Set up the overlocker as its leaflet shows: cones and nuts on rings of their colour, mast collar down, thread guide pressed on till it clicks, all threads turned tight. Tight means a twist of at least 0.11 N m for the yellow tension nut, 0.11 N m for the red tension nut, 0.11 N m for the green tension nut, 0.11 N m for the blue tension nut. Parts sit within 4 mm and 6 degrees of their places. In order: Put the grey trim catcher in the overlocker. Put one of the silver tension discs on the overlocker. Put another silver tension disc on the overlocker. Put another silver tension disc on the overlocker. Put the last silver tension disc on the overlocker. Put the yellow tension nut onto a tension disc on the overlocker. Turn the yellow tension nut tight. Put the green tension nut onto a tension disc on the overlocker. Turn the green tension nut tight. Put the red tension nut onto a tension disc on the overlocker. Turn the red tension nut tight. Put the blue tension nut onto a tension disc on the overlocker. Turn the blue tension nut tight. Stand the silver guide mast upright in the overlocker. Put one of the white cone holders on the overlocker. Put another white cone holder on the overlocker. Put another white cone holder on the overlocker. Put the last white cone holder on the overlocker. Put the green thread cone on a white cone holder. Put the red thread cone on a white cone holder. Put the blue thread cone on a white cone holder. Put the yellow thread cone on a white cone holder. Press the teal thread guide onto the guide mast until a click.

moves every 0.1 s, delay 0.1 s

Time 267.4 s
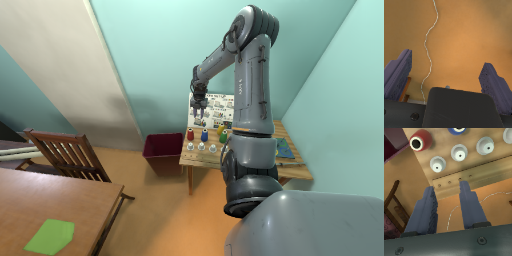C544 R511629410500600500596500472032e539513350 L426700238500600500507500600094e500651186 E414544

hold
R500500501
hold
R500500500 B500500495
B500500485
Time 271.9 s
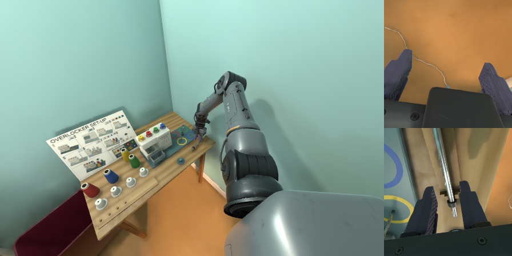C544 R510687411490598486580500440032e539559373 L424701238500600500507500600094e498652186 E414544

hold
R500507500500501500500
R500515500
R500520500
R500519500
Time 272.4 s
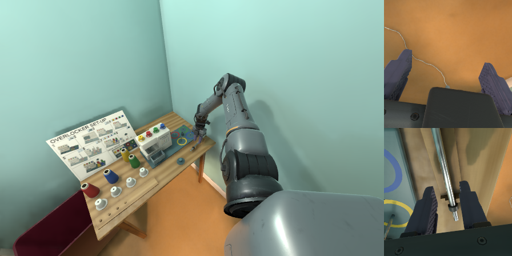C544 R510692411490598486580500439032e538564374 L424701238500600500507500600094e498652186 E414544

R500515500
R500510500
R500505500
hold
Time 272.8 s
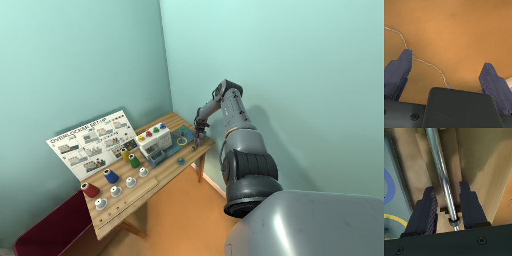C544 R510698411490598486580500439032e538569375 L424701238500600500507500600094e498652186 E414544

hold
R500500501500501500468
hold
hold
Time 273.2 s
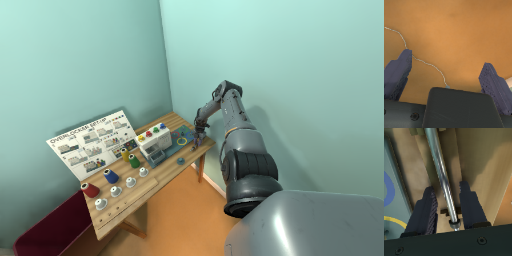C544 R510698411490598486579500439031e538569375 L424701238500600500507500600094e498652186 E414544

hold
hold
hold
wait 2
R500488500501499501500
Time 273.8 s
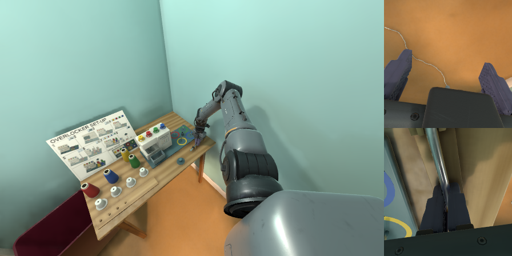C544 R510698411490598486579500439009e538569375 L424701238500600500507500600094e498652186 E414544

R499478501503498501500
R496478505507495502500
R493483506512493504500
R490486507514491505500
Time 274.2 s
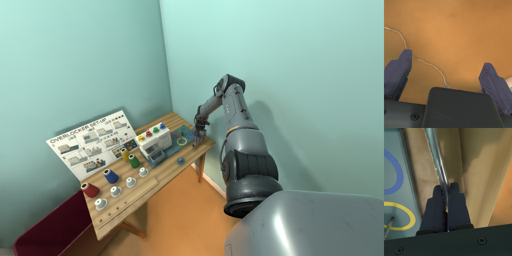C544 R509690413487599494582507444009e539558373 L424701238500600500507500600094e498652186 E414544

R489488509515491505500
R489489510516491504500
R489489509516491503500
R490490509516491502500
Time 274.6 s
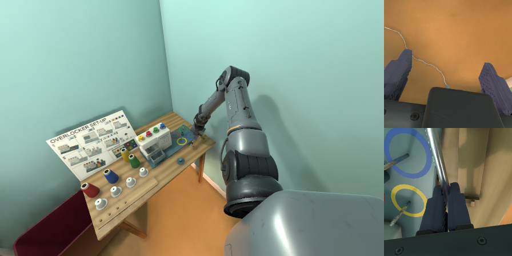C544 R504685416481597515588524459009e540552372 L424701238500600500507500600094e498652186 E414544

R490491509516491502500
R490490509516492502500
R490490509516492501500
R490490509516492501500
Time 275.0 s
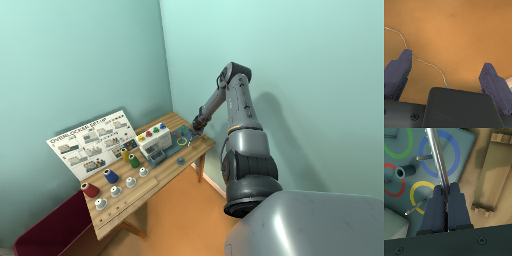C544 R500680421475590535591534478009e540549371 L424701238500600500507500600094e498652186 E414544

R490491508517492500500
R490491508517493500500
R490490508517493500500
R490490508517493499500
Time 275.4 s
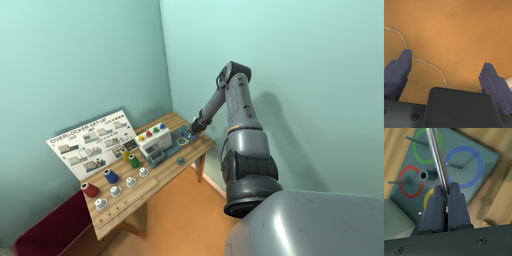C544 R495676424470579554593537498009e539550371 L424701238500600500507500600094e498652186 E414544

R490490508517493498500
R490490508517494498500
R490489508517495498500
R489489508517495497500
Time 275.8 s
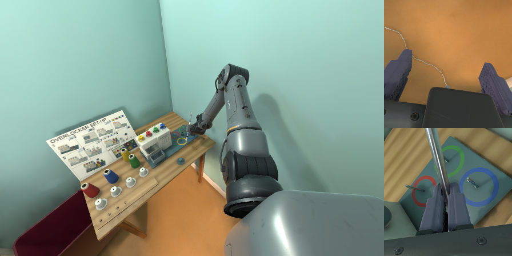C544 R491672428466564569593532517009e538553372 L424701238500600500507500600094e498652186 E414544

R489489508518495497500
R490489508518495497500
R489490508518496497500
R488489508518497497500
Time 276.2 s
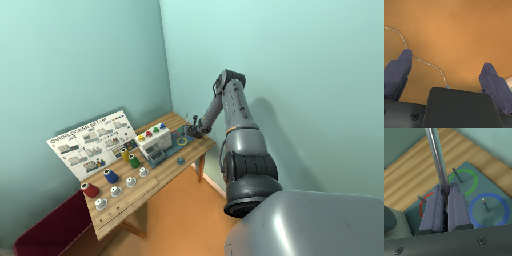C544 R486667431463545581593520531009e536560374 L424701238500600500507500600094e498652186 E414544

R488489509518497496500
R487489509517497496500
R488492508516498496500
R492499505512499497500
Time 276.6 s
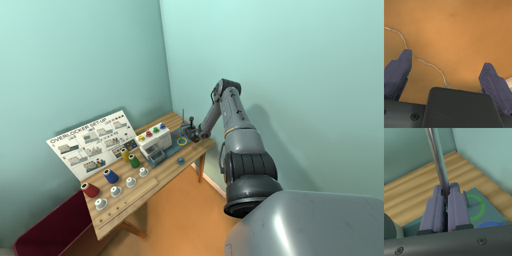C544 R480662435462525589592506538009e536571375 L424701238500600500507500600094e498652186 E414544

R496506503507500499500
R498506501
hold
hold
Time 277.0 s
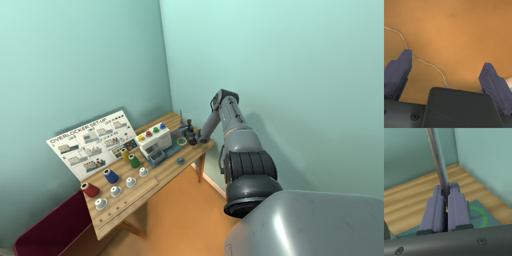C544 R479664436462517591592501539009e537578375 L424701238500600500507500600094e498652186 E414544

R500503501
R501505500
R501505500
R500503500
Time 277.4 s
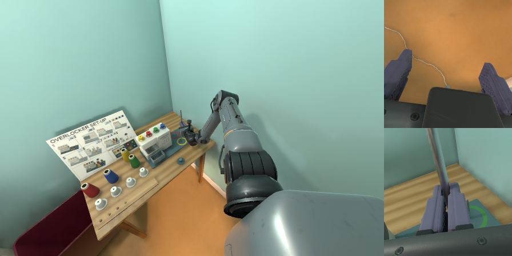C544 R479665436462518591592501539009e537580374 L424701238500600500507500600094e498652186 E414544

R500503500
R500504500
R500504500
hold
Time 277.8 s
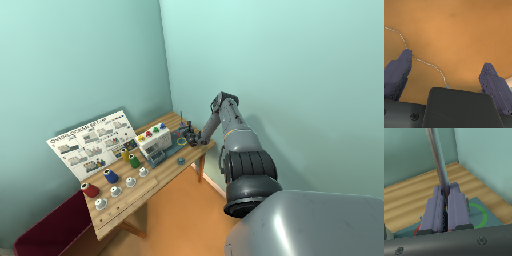C544 R479667436462518591592501539009e537582374 L424701238500600500507500600094e498652186 E414544

hold
hold
R500508500
R500517500
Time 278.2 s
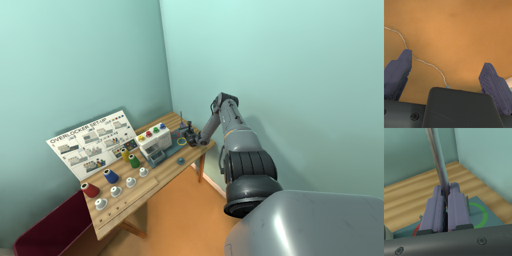C544 R479668436462518591592501539009e537584374 L424701238500600500507500600094e498652186 E414544

R500517500501500500500
R500513500501499500521
hold
R500502500
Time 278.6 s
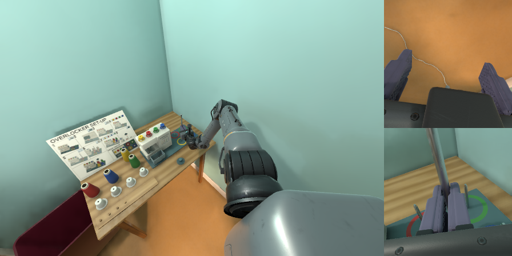C544 R479674436461517591592500539009e538591373 L424701238500600500507500600094e498652186 E414544

hold
hold
hold
hold
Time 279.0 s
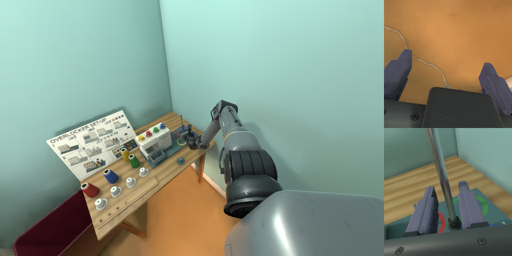C544 R479674436461517591592500539030e538591373 L424701238500600500507500600094e498652186 E414544

hold
hold
hold
R505496489
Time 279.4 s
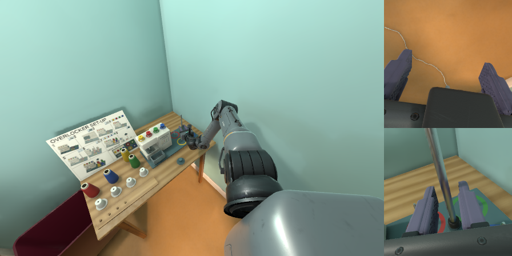C544 R479674436461517591592500539030e538591373 L424701238500600500507500600094e498652186 E414544

R509491476499500499520
R507484466498498497500
R500480460497496496500
R492486454497494495500
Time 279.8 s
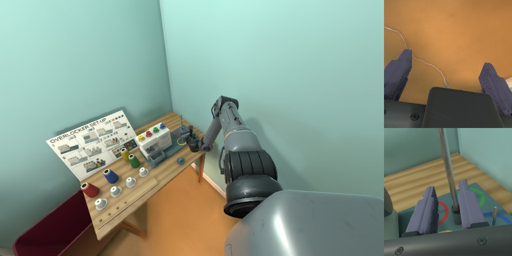C544 R481668422459521589591498542030e538583374 L424701238500600500507500600094e498652186 E414544

R486495450497493494500
R483501447496493493500
R480503447496492493500
R476504449496491494500
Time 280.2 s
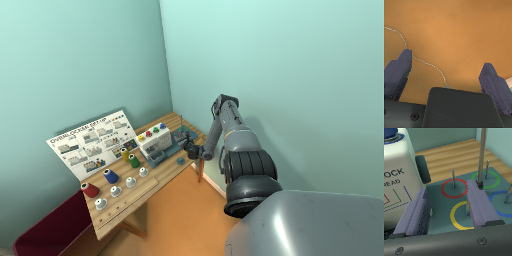C544 R474667399452531582585492552050e538585374 L424701238500600500507500600094e498652186 E414544

R473504452496491493500
R469504454496491493500
R465504456496490493500
R462505458496490492500
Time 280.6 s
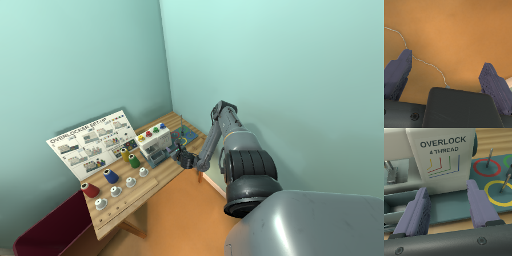C544 R460669379446542573576487564050e537593372 L424701238500600500507500600094e498652186 E414544

R460505462495490491500
R461504466495490492500
R464503470496491492500e497499500
R467504471495491492500e501506499
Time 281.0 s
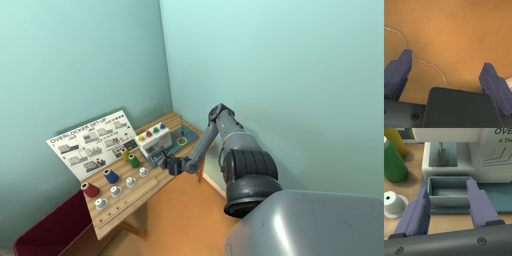C544 R443671364442553562564482575050e535596372 L424701238500600500507500600094e498652186 E414544

R469505472495491492500e507520494
R470504474495492492500e510538486
R468504474495492491500e507556475
R463505471495490490500e497570462
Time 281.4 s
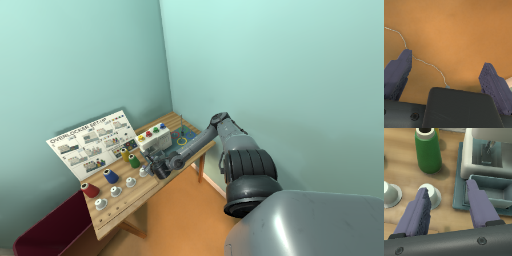C544 R429672352442564551551480583050e537612365 L424701238500600500507500600094e498652186 E414544

R460506467494489489500
R459505466493488489500
R458505465493488489500
R457505464493488489500
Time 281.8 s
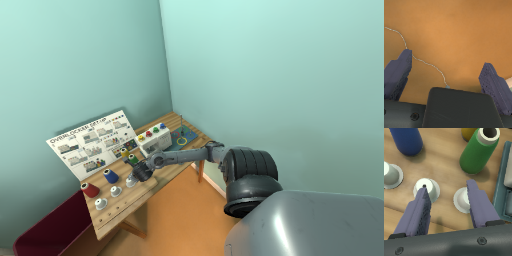C544 R410674338447577534533482593050e523640341 L424701238500600500507500600094e498652186 E414544

R457504463493488489500
R458504464492488489500
R458504464492488490500
R458504464493488491500e446484469
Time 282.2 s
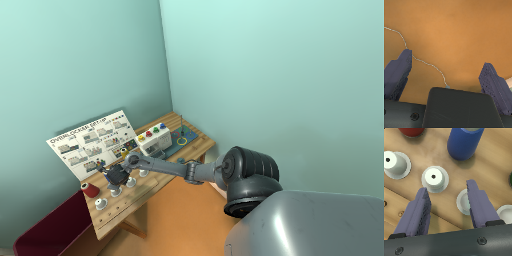C544 R391676322455588515513489599050e496644320 L424701238500600500507500600094e498652186 E414544

R460505466493489492500e451478477
R462507467493490492500e455473484
R471510476495492494500
R483513486497496497500
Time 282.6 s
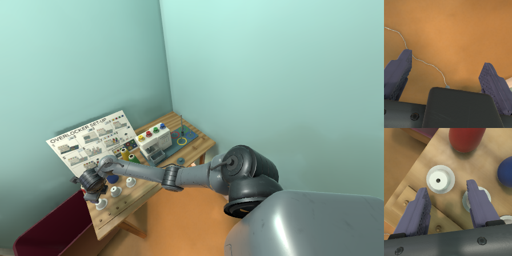C544 R375679308465594500496498600050e477633312 L423701238500600500507500600094e498652186 E414544

R494513496499499499500
R499507500
hold
hold
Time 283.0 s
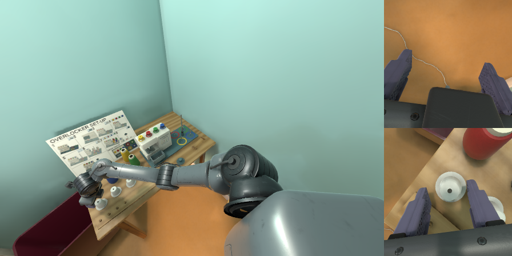C544 R373683306466594499495499600050e475631313 L424701238500600500507500600094e498652186 E414544

R500502501
R500509501499500500500
R500516501
R500520501
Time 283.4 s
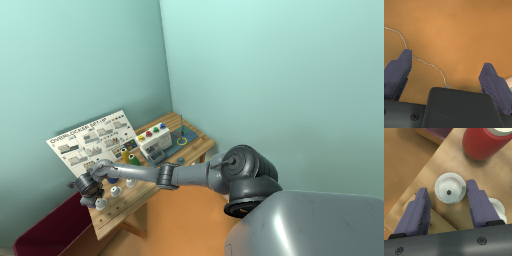C544 R373686306466594498495500600050e476631313 L424701238500600500507500600094e498652186 E414544

R500521500
R501517500
R501511500
R500506500
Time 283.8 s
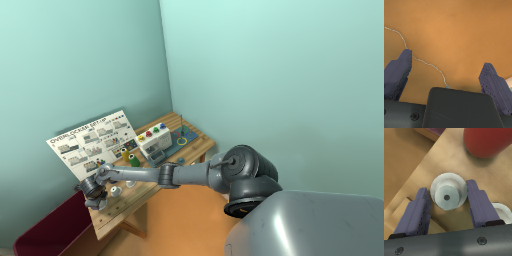C544 R373694306466594498495500600050e476632314 L424701238500600500507500600094e498652186 E414544

hold
hold
R500499500500500500460
R500500500500500500460
R500500500500500500460
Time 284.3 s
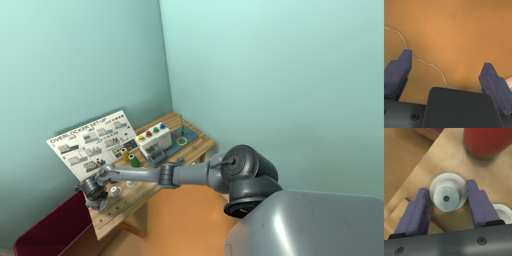C544 R373694307466594498495500600050e476632314 L424701238500600500507500600094e498652186 E414544

hold
R500500500500500500460
hold
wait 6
Re496493507
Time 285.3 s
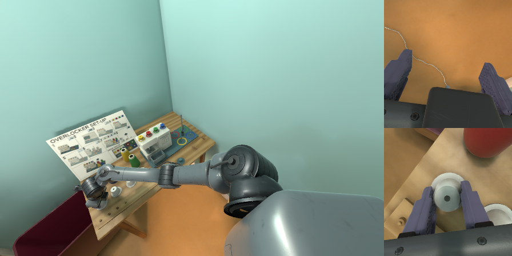C544 R373694307466594498495500600035e476632314 L424701238500600500507500600094e498652186 E414544

Re493487513
Re493486514
R500500500e493485512
Re493485511
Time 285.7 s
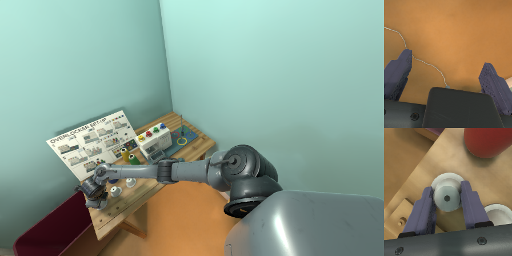C544 R373694306466594498495500600035e473626320 L424701238500600500507500600094e498652186 E414544

Re493485510
Re493485510
Re493484509
Re493484508
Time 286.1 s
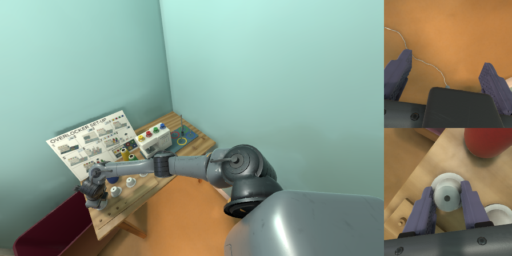C544 R373694306466594498495500600035e470619324 L424701238500600500507500600094e498652186 E414544

Re494484507
Re494485506
Re494485505
Re494484504
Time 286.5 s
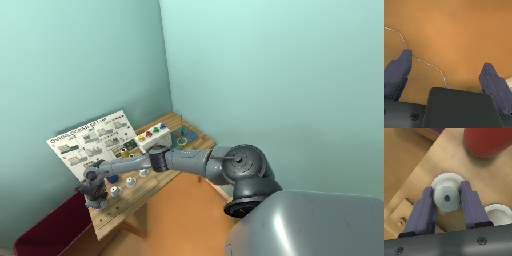C544 R373694306466594498495500600035e467612327 L424701238500600500507500600094e498652186 E414544

Re494484504
Re494484503
Re494485502
Re494484502
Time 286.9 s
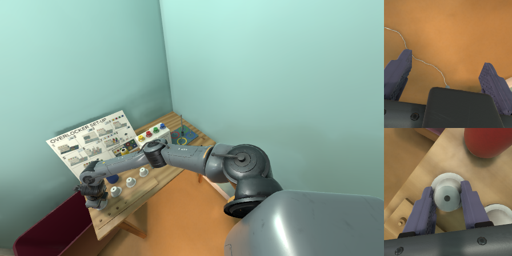C544 R373694306466594498495500600035e464606328 L424701238500600500507500600094e498652186 E414544

R501498500e494484503
R501486500e497484506
R501472501
R503459505
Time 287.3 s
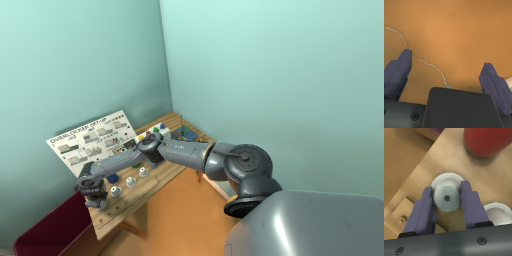C544 R373690306466594498495500600035e463598331 L424701238500600500507500600094e498652186 E414544

R507452511
R513452520500501500500
R519457527500502499500
R525464533500503499500
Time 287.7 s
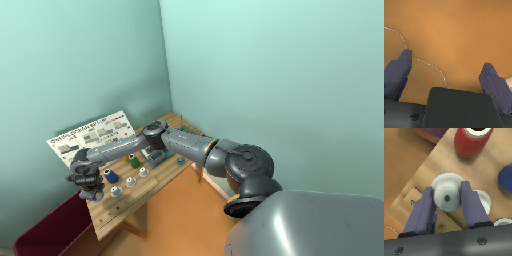C544 R378670313465594499496500600035e469590344 L423701238500600500507500600094e498652186 E414544

R528470537500503499500
R530476541500503499500
R530480542500504499500
R531482543500504500500
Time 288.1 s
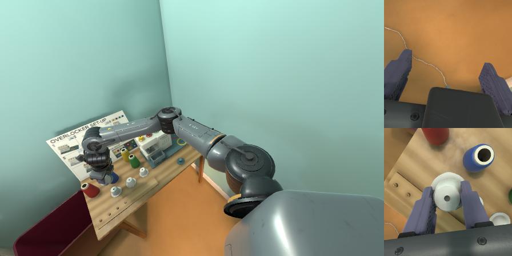C544 R390658330466594501501500600035e483584357 L424701238500600500507500600094e498652186 E414544

R531482543500504500500
R531482543500504499500
R530482542500504499500
R531482542500505500500
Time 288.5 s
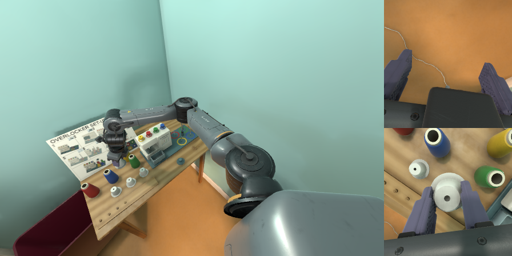C544 R404649349467594503508500600035e499580367 L424701238500600500507500600094e498652186 E414544

R531482542500505500500
R531482543500504499500
R531482543500504500500
R531482542500505500500
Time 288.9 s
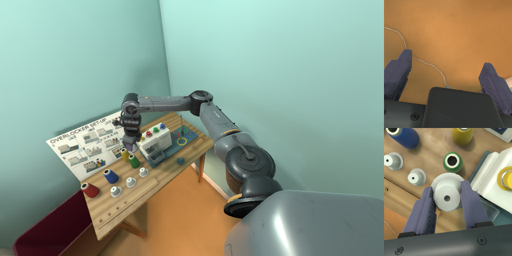C544 R418641367467594505515500599035e515576373 L424701238500600500507500600094e498652186 E414544

R531482542500505500500
R531482542500505500500
R531483543500505500500
R531484543500504499500
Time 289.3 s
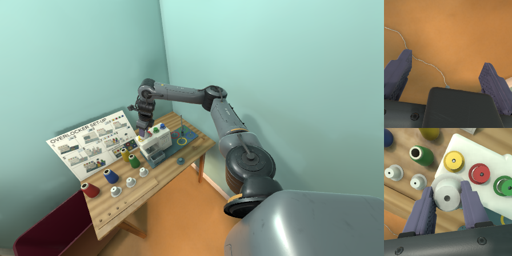C544 R432633386467594507522500598035e528573375 L424701238500600500507500600094e498652186 E414544

R531484543500504500500
R531487543500505500500
R532489544500505500500
R533491544501504500500
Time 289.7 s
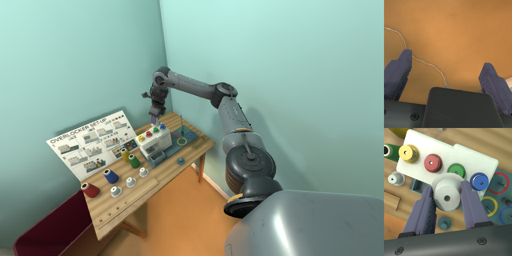C544 R446627405468594509529500596035e536571375 L424701238500600500507500600094e498652186 E414544

R533493545501504500500
R532496545500504500500
R533498545500505500500
R532502544501505500500
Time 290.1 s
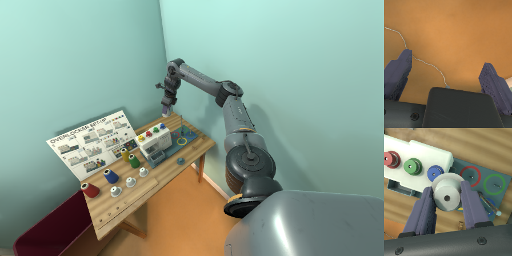C544 R460624425468594511535501594035e539570375 L424701238500600500507500600094e498652186 E414544

R532508544501504500500
R529518541501503500500
R526529536501503500500
R520541527
